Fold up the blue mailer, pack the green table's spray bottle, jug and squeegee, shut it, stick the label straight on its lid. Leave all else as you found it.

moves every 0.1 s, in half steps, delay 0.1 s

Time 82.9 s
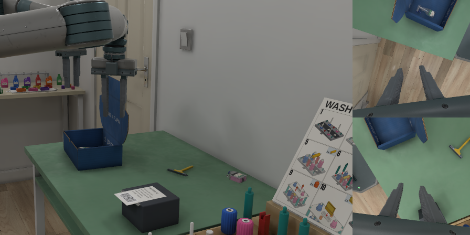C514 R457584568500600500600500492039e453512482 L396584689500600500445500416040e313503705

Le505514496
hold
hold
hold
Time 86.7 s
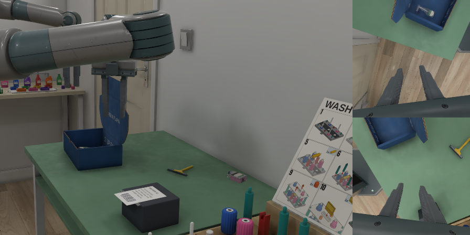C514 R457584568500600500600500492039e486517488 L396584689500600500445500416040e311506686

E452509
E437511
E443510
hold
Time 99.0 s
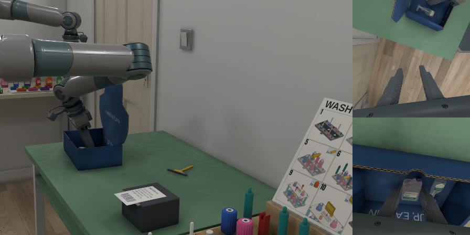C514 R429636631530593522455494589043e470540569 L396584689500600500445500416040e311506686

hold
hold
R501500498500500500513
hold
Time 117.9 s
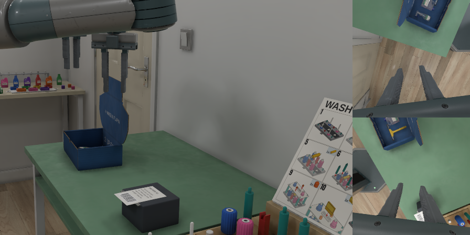C514 R457565568501600500600499493041e487501488 L396565689500600500445500416040e311486686

B496510483
B493519467
B489529453
R491494499500500500500 B487536442
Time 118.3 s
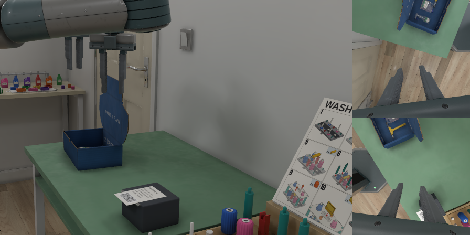C514 R455565563500600500599500488041e480501482 L400565686500600500441500419040e315486688

R493496501 B486541434
B486542430
B486541431
B487537437
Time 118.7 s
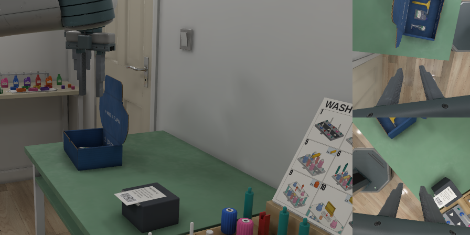C514 R441564545500600500595500469041e452501461 L411564677500600500427500432040e328486695

B489532447
B491524460
B495514475
hold
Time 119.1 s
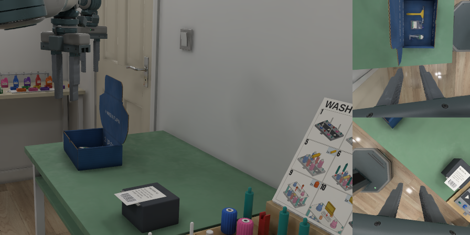C514 R428564532500600500589500454041e425501447 L419564667500600500417500444040e341486698

hold
hold
hold
hold
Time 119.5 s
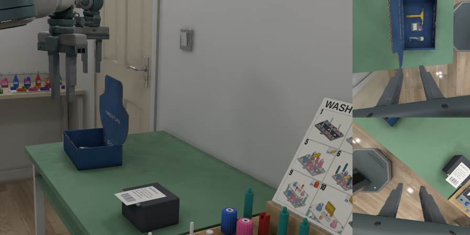C514 R428565530500600500588500453041e422501446 L421565666499600500416500446040e342486698

hold
hold
hold
hold
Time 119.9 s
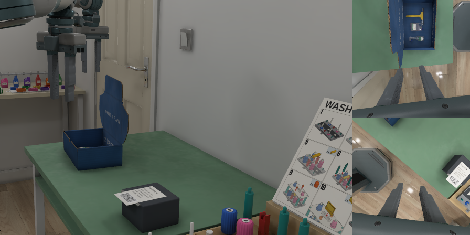C514 R427564530500600500588500453041e422501446 L420564666500600500416500446040e342486698

hold
hold
R518508525508488499500 L493512531500504500503
R540520553514478500500 L493526562500510500507
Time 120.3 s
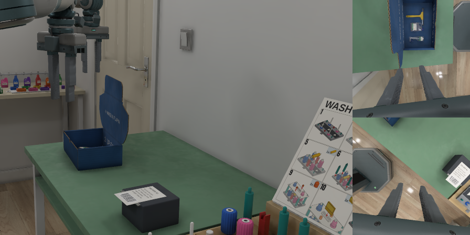C514 R427565530500600500588500453041e422501446 L421564666500600500416500446040e342486698

R560528574520468499500 L505542572500512500500
R567530581522466499503 L524548556498514502503
R568530581524464500500 L545542511498514502500
R567530579524464500500e523526536 L557528470500514500500e565520459
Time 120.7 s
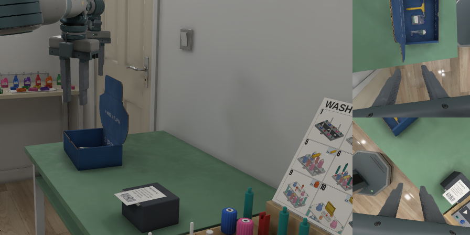C514 R436568540499600509594504466044e425504450 L421570675499600499413499451050e341491700

R565530577525464498500e524524540 L545514460
R565530577525466498500 L524504473502506498500
R565530579525466498500 L505500491
R564528583525466498503
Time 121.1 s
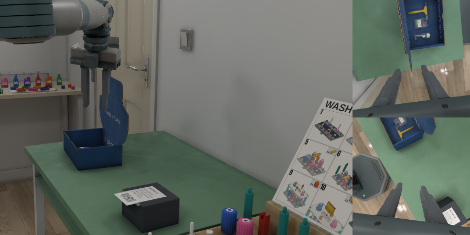C514 R447574553495598522599508487044e429509456 L429574671499600500410499456050e349494695

R565530581525466498500
R565530579525466498500
R563530580524466500500e526540567
R556528583525466498500e527536575
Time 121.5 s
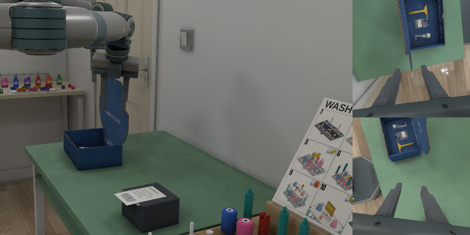C514 R458579566490594533599508508047e434515464 L430574671499600500410499457050e349493695

R545526592525466498500
R530524598525466498503
R513520603524466500500
R499516599522468499500
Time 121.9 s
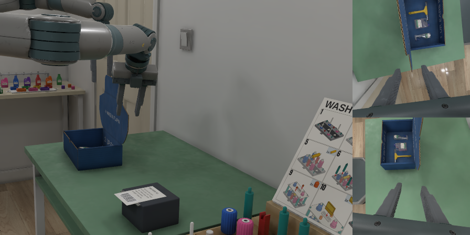C514 R467584581482589542596506529050e438521477 L430574671499600500410499457050e349493695

R493510572516476498500
hold
R496500514
hold
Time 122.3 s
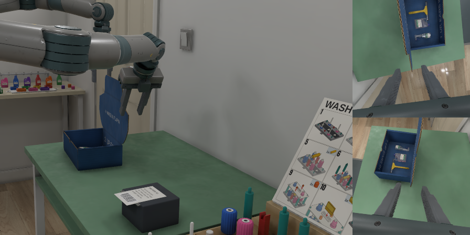C514 R467587594475584548590502543050e440527488 L430574671499600500410499457050e349493695

hold
R498498500
hold
hold
hold
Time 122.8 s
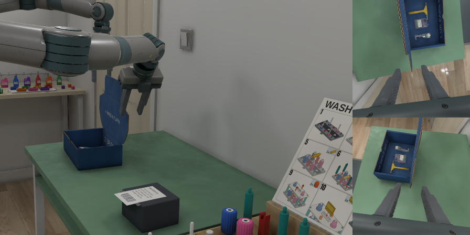C514 R467587594475584548590501544050e440527488 L430574671499600500410499457050e349493695

hold
hold
L496498501
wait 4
R493520509500500500497 L501522496500500500497
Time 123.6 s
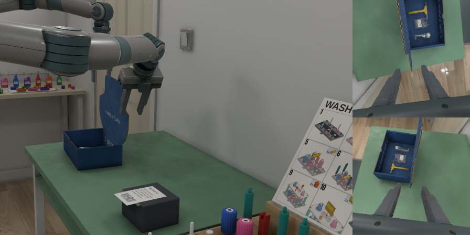C514 R467587594475584548590501544050e440527488 L429574671499600500410499457050e349493695

R487542518500502500500 L503548492
R484562528500502502497e500530528 L505572491498500502500
R483566532 L505578493498500502497
R481566533500500500497 L503578494e519546493
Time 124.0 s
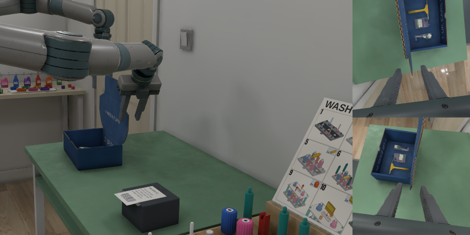C514 R465594597475584548590502543044e440530490 L430582670498600499410498457044e350497695

R479560533 L499574496500500500497e515542494
R485540522 L496552497e511530496
R490520513 L496528497
hold
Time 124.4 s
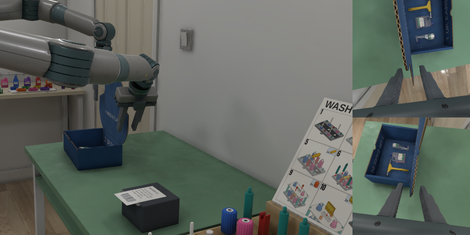C514 R462603602475584548590502543041e440535494 L431593670498600499410498457041e352503695

R498500500500500500497 L496500497500500498497
hold
R498498500500500500497 L498498500500500500497
L498498502
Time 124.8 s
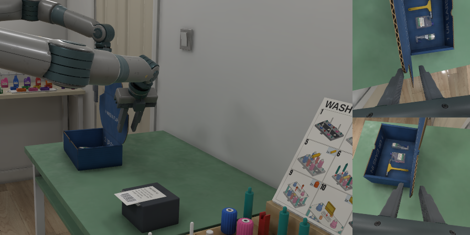C514 R462604602475584548590502543035e440535495 L430594669499600499410498457035e352504695

R498498500500500500497 L498498500500500500497
hold
R496498499500500500497 L498498500500500500497
hold
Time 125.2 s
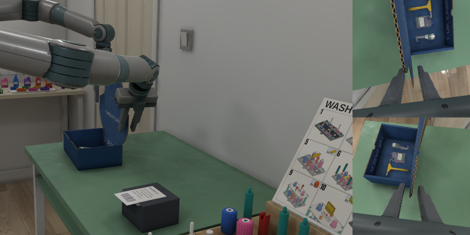C514 R462604602475584548590502543029e440535495 L430594669498600499410498457029e352504695

R496498499500500500497 L498498500500500500497
hold
R498498498500500500497 L496498499500500500497
hold
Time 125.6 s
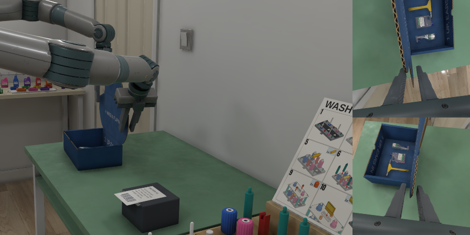C514 R462604602475584548590502543023e439535495 L431594669498600499410498457023e352504695

R498496500500500500497 L496498499500500500497
hold
R498498500500500498497 L498498500500500500497
R498498500
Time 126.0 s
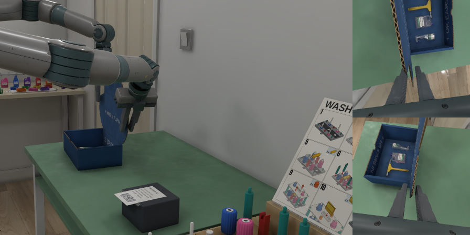C514 R462603602475584548590502543017e440535495 L430594669498600499410498457017e352504695

R498498500500500500497 L498498500500500500497
hold
R498498500500500500497 L498498498500500498497
hold
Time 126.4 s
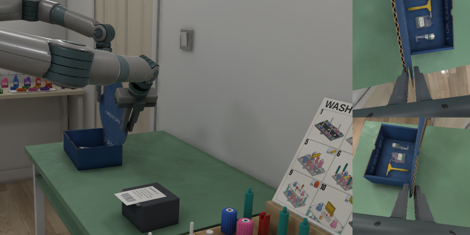C514 R462603602475584548590502543011e440535495 L430594670498600499410498457011e352504695

R498498500500500500497 L498498500500500500497
hold
R498498500500500500497 L498498500500500500497
hold
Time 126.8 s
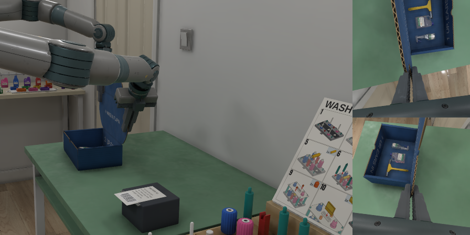C514 R462603602475584548590502543002e440535495 L430594669498600499410498457002e352504695

hold
hold
hold
R492498497500516500507 L494498497500484500500
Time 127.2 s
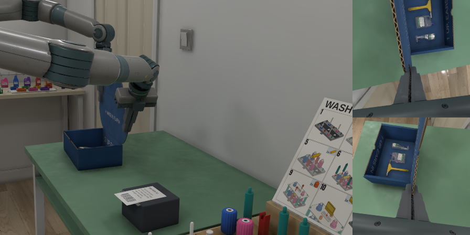C514 R462603602475584548590502543002e439535495 L430594669498600499410498457002e352504695

R487498494500532500500 L489498494500468500500
R481498493500546498500 L485498492502456500500
R479498493500548498500 L483498489502452498500e500494500
R479498495500550498500 L485498490502452498500e500488498
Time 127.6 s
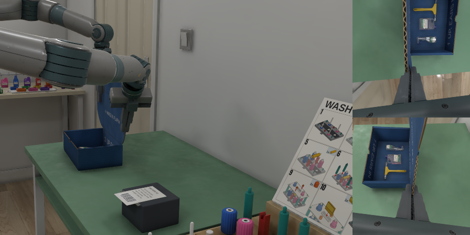C514 R461603602484584552596502527003e439534490 L429594669499600499419498442002e352504695

R478498497500550498500 L486498488500450500500
R478498499500550500500 L486498488500450500500
R478498501500550498500 L486498486500450500500
R478500501500548498500e501492496 L486498486502450498500
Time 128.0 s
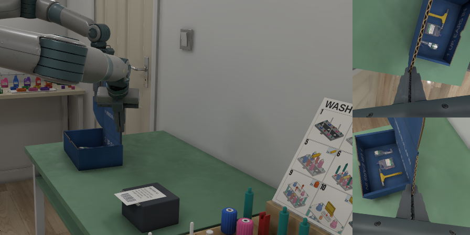C514 R458603601501584554600500498003e438532483 L427594667500600499438499422002e350502696

R477500503500548498500 L488498484500450498500
R477500503500548498500 L488498484500450498500
R477500505502550498500 L488498484500450498500e503492496
R479500507503550496500 L491498482501450496500e505490495
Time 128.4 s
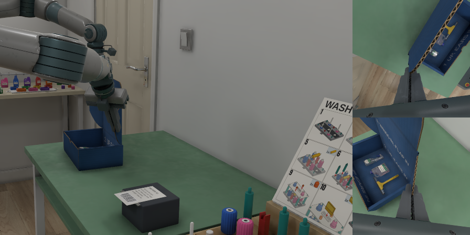C514 R454603601517583553596499471003e438531482 L425594664501600500462501407002e350500696

R481500507503550496500 L491500482501450496500e503486494
R480502509505550497500 L491500482501450496500
R480502509505550497500 L491500482499450496500
R480502511505548497500 L493500481499452494500
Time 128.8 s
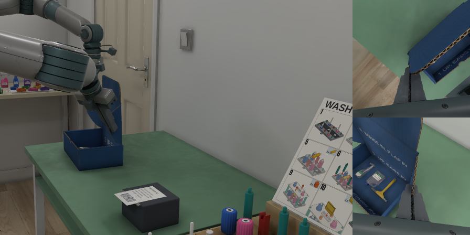C514 R451604602533582547583498445003e438536486 L424594662504600502490502401002e349498696

R482502511505548497500 L493500481499452494500
R482502511505548497500 L495500481499452494500
R482502511505548497500 L495500481499450494500
R484504512507548497500e492538576 L497502481497450491500
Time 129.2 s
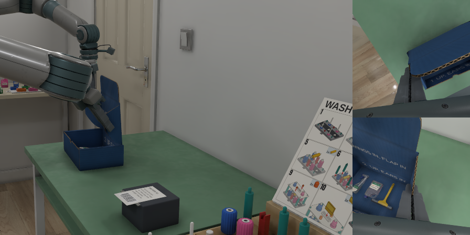C514 R449604604547580538565498424003e438543495 L423595659507600503518502402002e349496696

R484504512507548495500e492534576 L495502481498452490500
R484508510510540489500 L491506480500460484500e498486498
R483512505513530482500 L485510481506470477500e491486503
R480516497517518470500 L474516482511482467500
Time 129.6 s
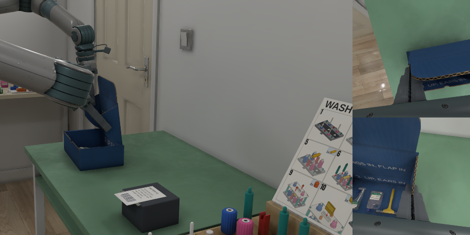C514 R446605606559575529543500410003e437549507 L423595656513599506542500409002e349495695

R479522493518508464500 L469522481516492462500
R479524491519504458500 L464526482517498458500
R481526491519502456500e473560504 L464530482519500458500
R483528491519502456500e471560508 L466534483519500456500
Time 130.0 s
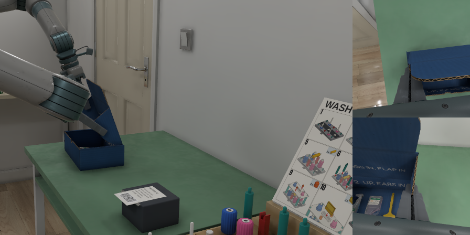C514 R443608606575558533539503408003e433559509 L418599654533593517547499412002e347494697

R485526492519502458500e471556508 L470534483517500458512
R489520494513502470500 L480524487510500471500
hold
L497500495501498494500
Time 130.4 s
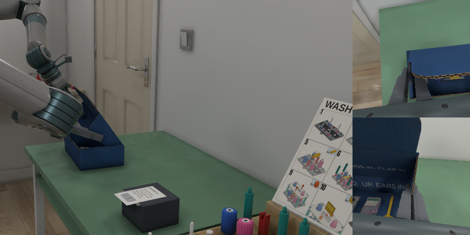C514 R441613604585538537539504408003e429568510 L414604651552582525546497411014e347504699

L494494497
R498498498500500498500 L479468495
L460440494500504502500
L451430505503516507500e443460532
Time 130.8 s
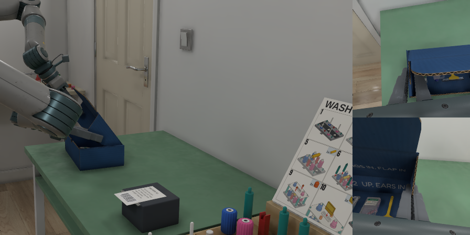C514 R441613605585536537539503408003e428569510 L412602651553581525547497412014e346504699

L452436521506528511500e418460546
L457452540508538515500e404468548
L466462549509542518500e397476551
L476462551509544518500e403470542
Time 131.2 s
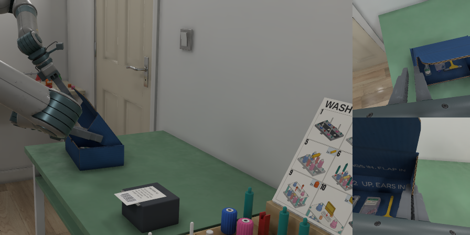C514 R441613604585536537539503408003e428569510 L405592655551583520533502405014e335498706

L491456547509544518500e419472530
L509446536509544518500e443468516
L523442524511544518500
L532440513511546518500
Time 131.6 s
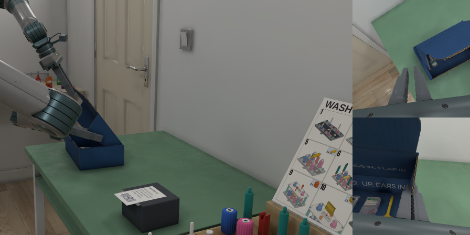C514 R441613605585536537539503408003e428569510 L404585662547588512507509401014e320493712

L537438508511546518500
L542440500509546518500
L544446491509544518511
L543462470509544518500
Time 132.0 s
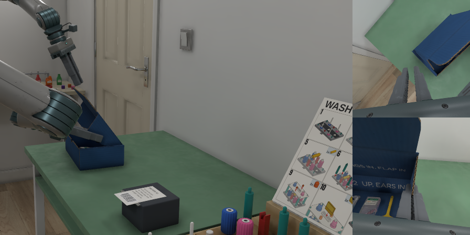C514 R441613605585536537539503408003e428569510 L410575664539592506480514403014e320485709

L541480454511544518519
L539494443512546516500
L536502439512546516510e582492452
L534504436509544518500e581494450
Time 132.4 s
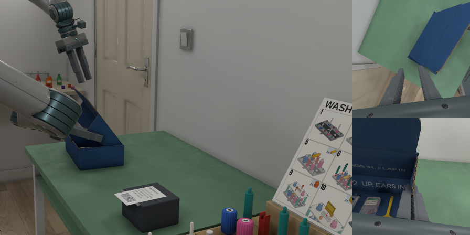C514 R441613605585536537539503408003e428569510 L417572657531595502455517412044e329480703

L532506434509544518509e581498448
L532506434509544518500e581504446
L532508436509544518506e579508443
L534506436509544518500
